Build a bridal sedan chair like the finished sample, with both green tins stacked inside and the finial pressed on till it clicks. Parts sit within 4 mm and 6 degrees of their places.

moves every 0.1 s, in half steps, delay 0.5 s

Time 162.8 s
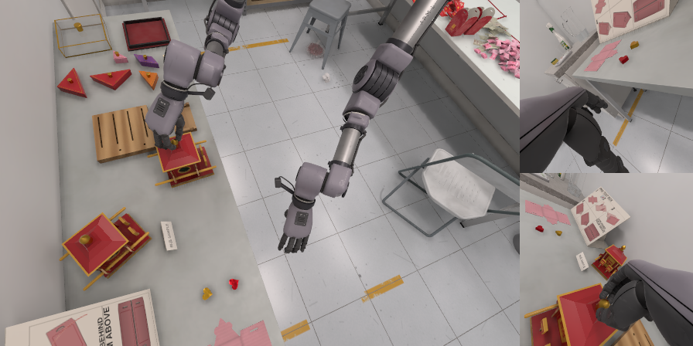C564 R452651342498600498449497414015t515532624i522561625m505562625r488543556l472540551e482628440 L538691288500600500518500598096t515512623i526395624m505394625r484394622l460398603e589615374

R500508500
R500508500
R500508500
R500506500
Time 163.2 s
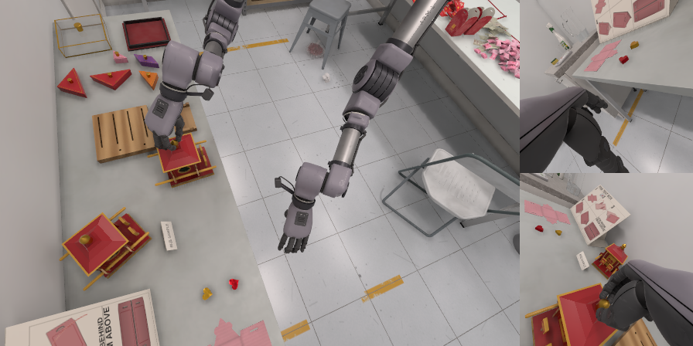C564 R451652342500600499449499414015t515532624i522561625m505562625r488543556l472540551e481628440 L538691288500600500518500598096t515512623i526395624m505394625r484394622l460398603e589615374

hold
hold
Rt501511497i500495499m500494498
R500498500t500504499i500498499m500498499
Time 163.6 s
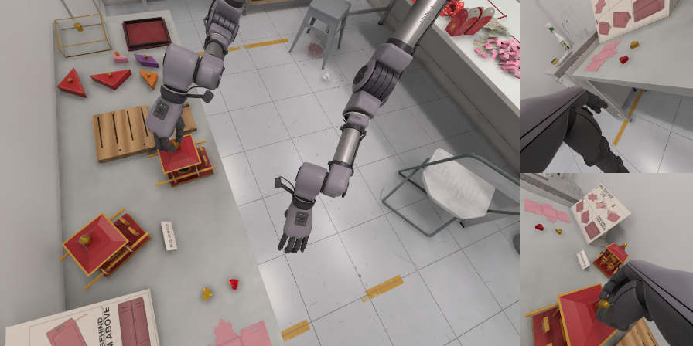C564 R452654342500600499449499414015t515532624i522561625m505562625r488543556l472540551e482629440 L538691288500600500518500598096t515512623i526395624m505394625r484394622l460398603e589615374

Rt500499500i500501500m500501500
hold
Rt500499500i500501500m500501500
R500494500i500501500
R500472500t500497500i500503500m500503500
R504448501t500494500i501506500m500506500r500499503l500499502
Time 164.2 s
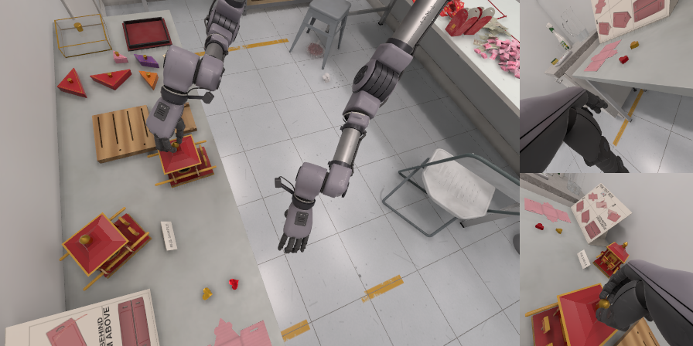C564 R452654342500600499449499414015t515532624i522561625m505562625r488543556l472540551e482629440 L538691288500600500518500598096t515512623i526395624m505394625r484394622l460398603e589615374

R528440510t500491500i501509500m500509500r500499505l500498505
R557442520t500489500i501511500m500511500r500499505l501498506
R581448529t500489500i501512500m500511500r500499506l500499505
R591452534t500488500i501512500m500511500r500499505l500500504
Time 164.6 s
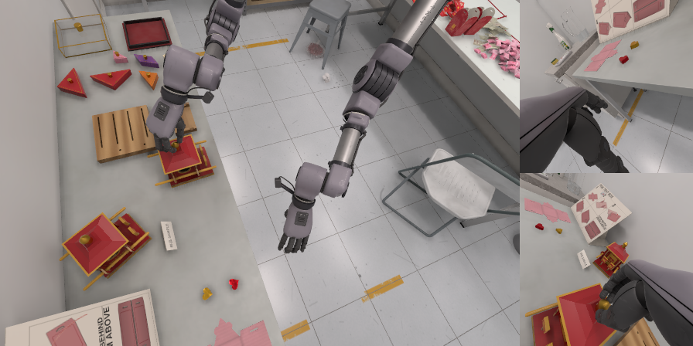C564 R452654342500600499449499414019t515530624i522563625m505564626r488543556l472540551e482628440 L538691288500600500518500598096t515512623i526395624m505394625r484394622l460398603e589615374

R581462529t500488500i501511500m500511500r500499504
R562472522t500488500i501511500m500511500
R533484512t500491500i501508500m500509500
hold
